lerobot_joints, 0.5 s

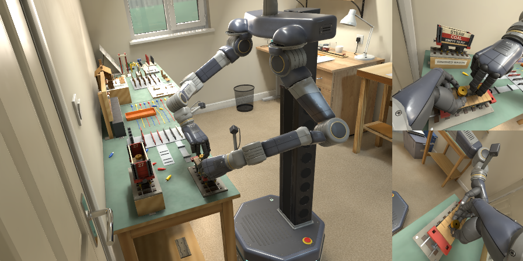R joints -2 61 -71 64 84 -69 -54, 425 149 96, 0 0 -100, -32 95 0, 17, tips 15 29 124, 24 61 125, 6 62 126, -10 40 60, -21 40 54. L joints 106 37 -103 96 90 -52 -5, 428 216 81, 2 -78 -63, -100 -1 -2, 9, tips 20 -28 124, 18 -62 124, 6 -43 72, -10 -41 64, -22 -39 58. Torso joints 614. Base. Camera 693 1175 719, -22 -87 -43, -95 29 -11
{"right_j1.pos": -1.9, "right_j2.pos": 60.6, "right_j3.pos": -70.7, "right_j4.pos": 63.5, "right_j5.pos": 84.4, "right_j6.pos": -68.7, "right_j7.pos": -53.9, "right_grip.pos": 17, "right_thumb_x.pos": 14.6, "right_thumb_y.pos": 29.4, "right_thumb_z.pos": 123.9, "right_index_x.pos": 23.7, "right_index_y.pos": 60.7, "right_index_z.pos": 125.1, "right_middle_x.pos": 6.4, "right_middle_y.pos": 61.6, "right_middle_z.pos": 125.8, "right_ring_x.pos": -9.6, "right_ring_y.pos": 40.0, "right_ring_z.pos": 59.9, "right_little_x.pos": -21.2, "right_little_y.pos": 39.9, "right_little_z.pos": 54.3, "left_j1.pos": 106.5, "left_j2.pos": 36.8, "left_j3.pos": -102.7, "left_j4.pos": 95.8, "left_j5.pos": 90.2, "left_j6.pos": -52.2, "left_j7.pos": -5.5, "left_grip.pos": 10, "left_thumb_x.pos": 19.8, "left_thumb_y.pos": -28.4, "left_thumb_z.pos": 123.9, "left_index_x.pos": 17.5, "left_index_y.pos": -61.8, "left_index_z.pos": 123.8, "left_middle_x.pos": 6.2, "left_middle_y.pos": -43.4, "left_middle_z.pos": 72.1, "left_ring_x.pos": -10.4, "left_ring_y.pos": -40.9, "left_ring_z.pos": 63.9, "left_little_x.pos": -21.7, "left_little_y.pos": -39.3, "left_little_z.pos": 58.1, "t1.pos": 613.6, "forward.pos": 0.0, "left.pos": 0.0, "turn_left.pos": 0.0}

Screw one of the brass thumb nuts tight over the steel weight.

{"right_j1.pos": 3.7, "right_j2.pos": 53.0, "right_j3.pos": -76.9, "right_j4.pos": 85.7, "right_j5.pos": 39.7, "right_j6.pos": -62.5, "right_j7.pos": 20.0, "right_grip.pos": 2, "right_thumb_x.pos": 15.6, "right_thumb_y.pos": 41.1, "right_thumb_z.pos": 120.8, "right_index_x.pos": 22.6, "right_index_y.pos": 54.6, "right_index_z.pos": 123.3, "right_middle_x.pos": 6.0, "right_middle_y.pos": 51.6, "right_middle_z.pos": 122.0, "right_ring_x.pos": -9.6, "right_ring_y.pos": 41.0, "right_ring_z.pos": 57.5, "right_little_x.pos": -21.2, "right_little_y.pos": 40.9, "right_little_z.pos": 52.3, "left_j1.pos": 106.1, "left_j2.pos": 36.6, "left_j3.pos": -103.4, "left_j4.pos": 94.6, "left_j5.pos": 88.9, "left_j6.pos": -52.0, "left_j7.pos": -5.7, "left_grip.pos": 14, "left_thumb_x.pos": 14.8, "left_thumb_y.pos": -26.1, "left_thumb_z.pos": 124.4, "left_index_x.pos": 14.8, "left_index_y.pos": -67.0, "left_index_z.pos": 125.4, "left_middle_x.pos": 6.2, "left_middle_y.pos": -43.4, "left_middle_z.pos": 72.2, "left_ring_x.pos": -10.4, "left_ring_y.pos": -40.9, "left_ring_z.pos": 63.9, "left_little_x.pos": -21.4, "left_little_y.pos": -39.3, "left_little_z.pos": 58.2, "t1.pos": 613.4, "forward.pos": 0.0, "left.pos": -0.2, "turn_left.pos": 0.0}
